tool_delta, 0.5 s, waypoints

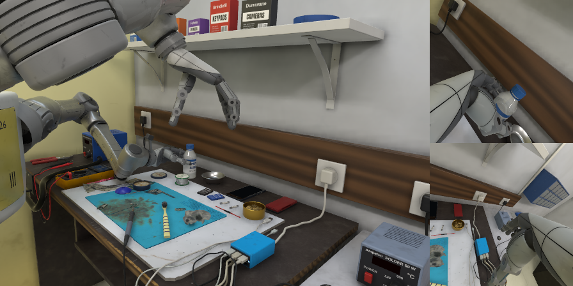R -23 93 629, 0 100 0, 100 0 -1, 104, tips 9 -10 133, 25 112 135, 7 113 135, -11 113 131. L -95 326 1155, 96 25 7, 8 -1 -100, 67, tips 12 -9 134, 25 -92 135, 6 -92 135, -11 -93 131. Camera 1163, 1 22 98, 100 -3 0

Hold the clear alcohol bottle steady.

R499500500500500500500 L500501505500499500465t503484501i500516500m500509500r500516500
